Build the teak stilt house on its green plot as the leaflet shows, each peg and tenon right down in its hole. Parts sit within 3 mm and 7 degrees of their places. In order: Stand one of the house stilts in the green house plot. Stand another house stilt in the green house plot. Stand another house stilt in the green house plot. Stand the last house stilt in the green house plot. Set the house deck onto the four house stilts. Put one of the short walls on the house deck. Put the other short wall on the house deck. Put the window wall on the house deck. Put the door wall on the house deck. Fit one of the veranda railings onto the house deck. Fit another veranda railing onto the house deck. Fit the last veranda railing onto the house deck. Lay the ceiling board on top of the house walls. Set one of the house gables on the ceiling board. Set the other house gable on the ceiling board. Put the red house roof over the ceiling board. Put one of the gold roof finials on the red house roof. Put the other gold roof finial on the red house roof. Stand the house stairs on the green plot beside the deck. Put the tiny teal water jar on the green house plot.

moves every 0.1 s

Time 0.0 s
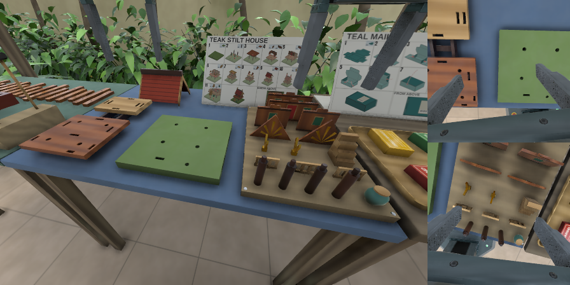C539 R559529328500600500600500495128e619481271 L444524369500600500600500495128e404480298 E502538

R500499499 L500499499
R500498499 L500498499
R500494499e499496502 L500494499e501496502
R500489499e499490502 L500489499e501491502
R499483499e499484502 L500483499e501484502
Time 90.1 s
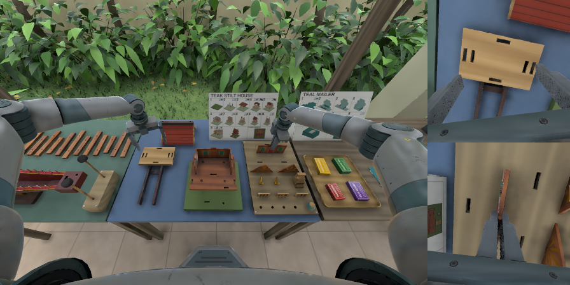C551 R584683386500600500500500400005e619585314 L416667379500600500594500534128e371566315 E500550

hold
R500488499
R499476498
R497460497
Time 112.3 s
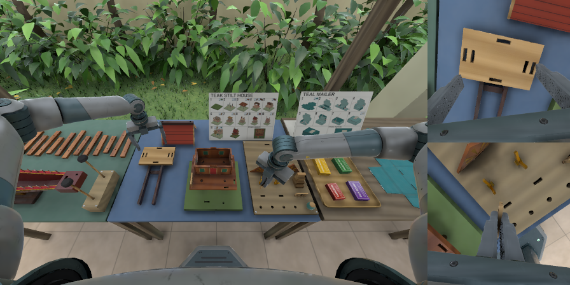C551 R555669325500600500570500428005e634574304 L416667380500600500594500534128e372565315 E500550

R467488503500476500500e472492528
R467488503500475500500
R467488504500475500500
R467489503500475500500
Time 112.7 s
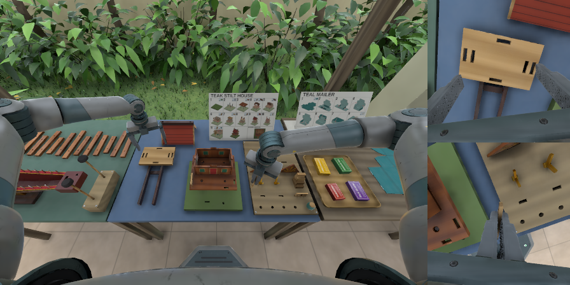C551 R545666326500600500586500448005e625572314 L416667380500600500594500534128e372565315 E500550

R467489504500476500500
R467491504500476500500
R467492504500476500500
R467495503500476501500
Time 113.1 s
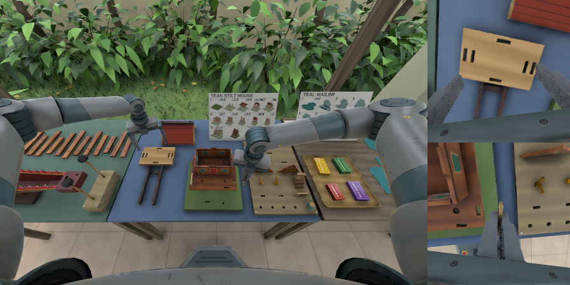C551 R532663328500600500598500478005e614570321 L416667379500600500594500534128e372565315 E500550

R469498503500478501500
R474505502500483501500
R480509502500488500500
R489509501
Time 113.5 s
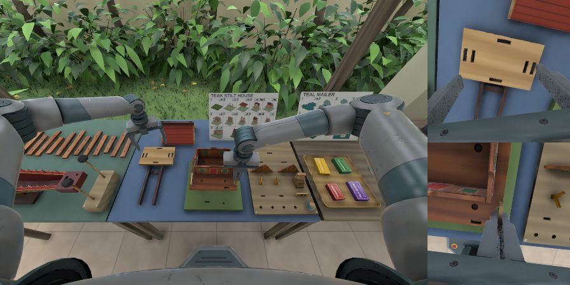C551 R524665329500600500600500498005e606571326 L417667379500600500594500534128e372565315 E500550

R495505500
hold
hold
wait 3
R501499499
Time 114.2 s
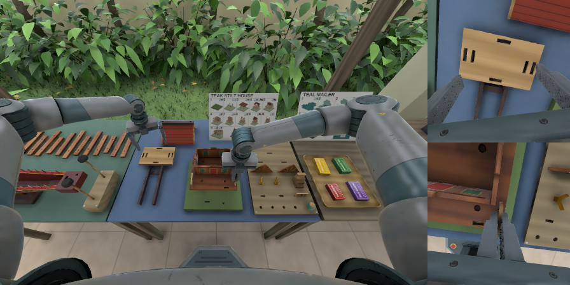C551 R523666329500600500600500499005e604572327 L416667379500600500594500534128e372565315 E500550

R502499499
hold
hold
hold
R501502498501500500500
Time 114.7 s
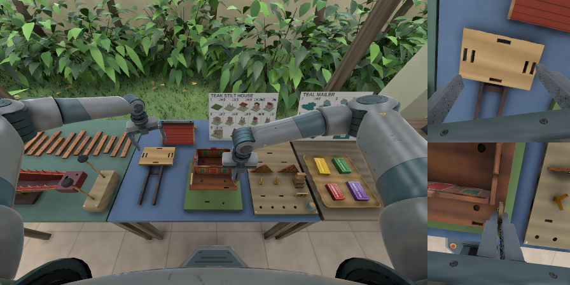C551 R523666329500600500600500499005e604572327 L416667379500600500594500534128e372565315 E500550

R501505498
R502509498
R501511499
R501513499
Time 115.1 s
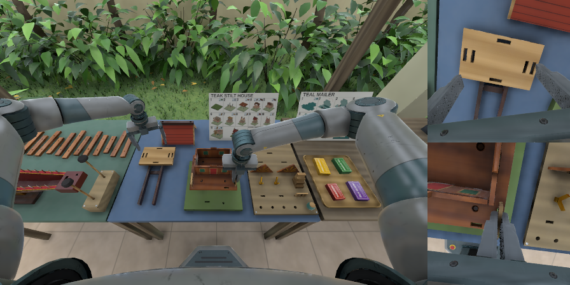C551 R524668329500600501600500499005e604574326 L417667379500600500594500534128e372565315 E500550

R501512499
R501509498
hold
hold
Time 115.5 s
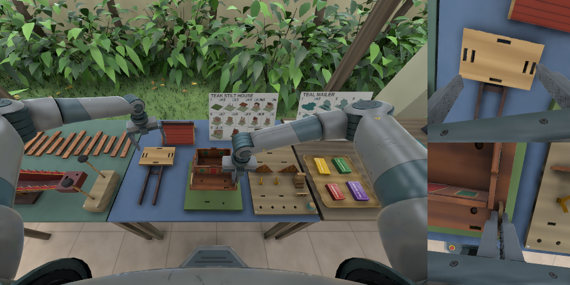C551 R524671329500600500600500499005e604575326 L417667380500600500594500534128e372565315 E500550

hold
hold
hold
hold
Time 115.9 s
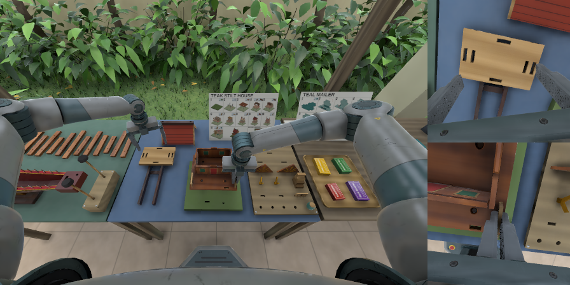C551 R524671329500600500600500499005e604576326 L417667380500600500594500534128e372565315 E500550

hold
hold
hold
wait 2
R501502499501500500521
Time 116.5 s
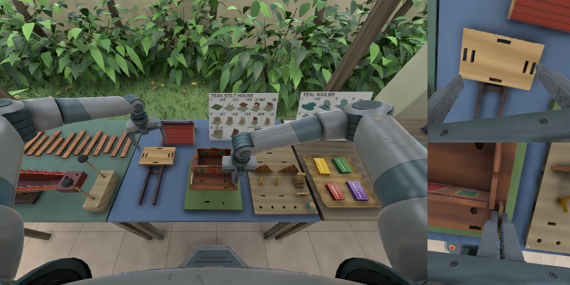C551 R524671329500600500600500499005e604576326 L417667380500600500594500534128e372565315 E500550

hold
hold
hold
R500497499e499495502
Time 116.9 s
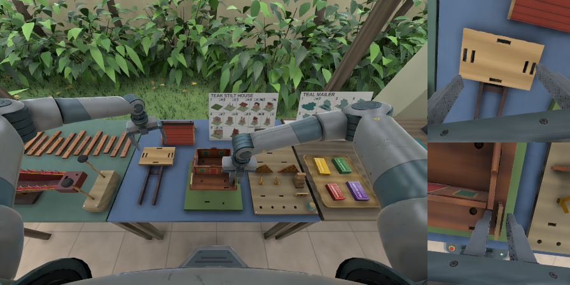C551 R524672329500600501600500499026e604576326 L416667379500600500594500534128e372565315 E500550

R500486499
R501473499
R505464499500502500500
R512462498500505500500
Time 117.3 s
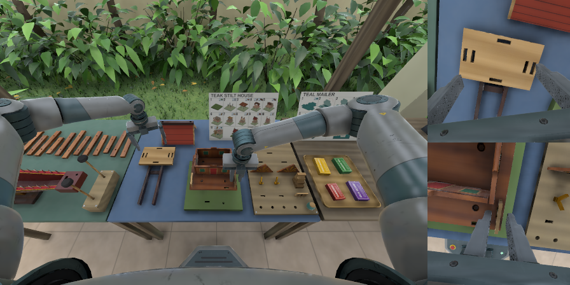C551 R524666329500600501600500499026e605571327 L417667379500600500594500534128e372565315 E500550

R523470496500511500500
R533479496500517500500
R541491494500521500500
R544499494500523500500
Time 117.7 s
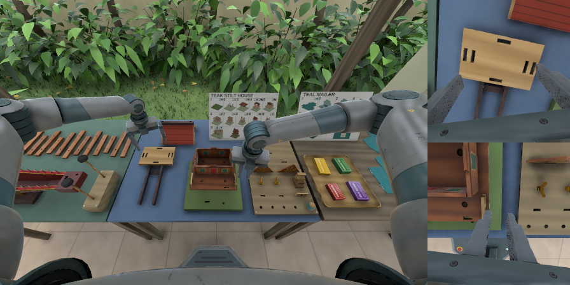C551 R533657328500600501598500482026e615566322 L417667379500600500594500534128e372565315 E500550

R545505494500524500500
R545509495499524500500e538502471
R544511495499523500500
R544512495500523500500
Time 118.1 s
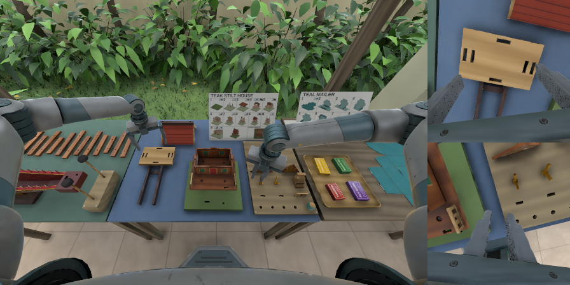C551 R546659327500600501591500458026e628567312 L416667380500600500594500534128e372565315 E500550

R544512494500523500500
R544512494500524500503
R543512494500524500500
R543512494500523500500
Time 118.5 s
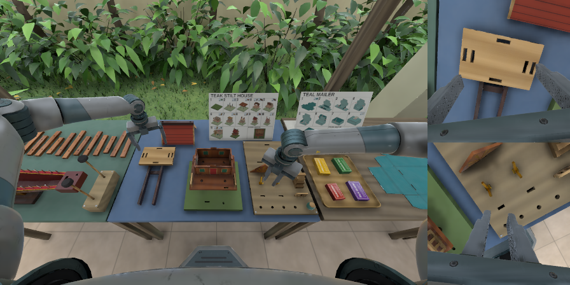C551 R563664325500600500574500432029e640569300 L416667380500600500594500534128e372565315 E500550

R543512495500523500500
R543513495500523500500e524499467
R543512495500524500500e522497468
R543513494500524500503
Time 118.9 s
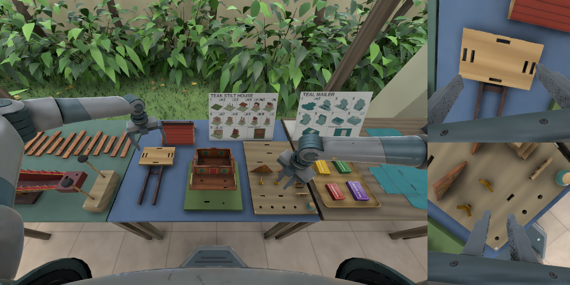C551 R576668324500600500556500417029e648569288 L416667380500600500594500534128e372565315 E500550

R543513494500523500500
R543514495500523499500
R542515495500523499500
R541517495500523500500
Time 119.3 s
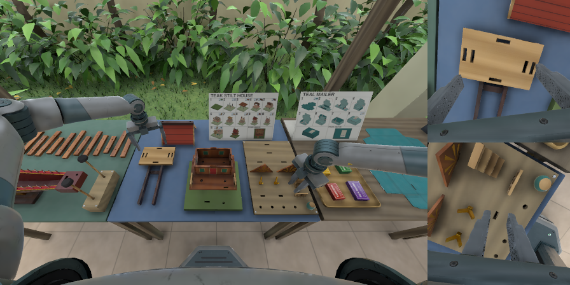C551 R592673322500600500527500404029e654569277 L416667380500600500594500534128e372565316 E500550

R538520495500523500500
R534522495500521500500
R526522496500515499500
R518521497500509499500
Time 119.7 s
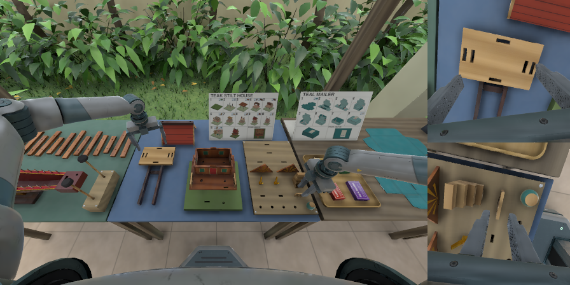C551 R604681320500600500503500400032e657570270 L416667380500600500594500534128e372565316 E500550

R509514499
hold
R500501499501500500500
hold
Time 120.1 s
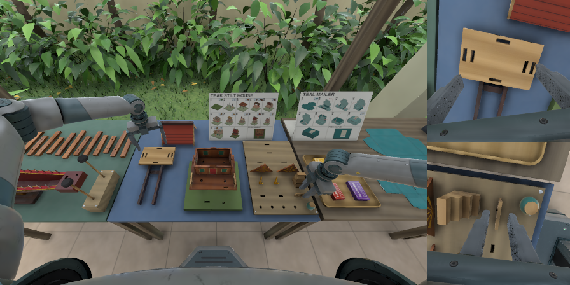C551 R606684320500600500500500400032e657571269 L416667380500600500594500534128e372565315 E500550

hold
hold
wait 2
R498499500
hold
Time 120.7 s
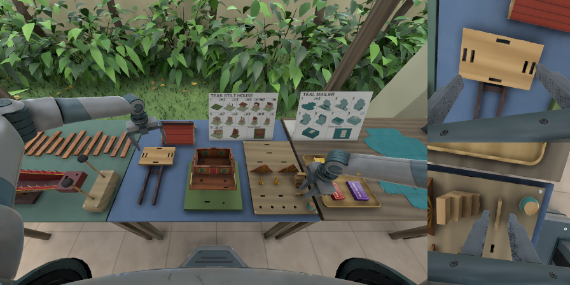C551 R606684320500600500500500400032e657571269 L416667380500600500594500534128e372565316 E500550

hold
hold
R500508499
R500517499e495507509
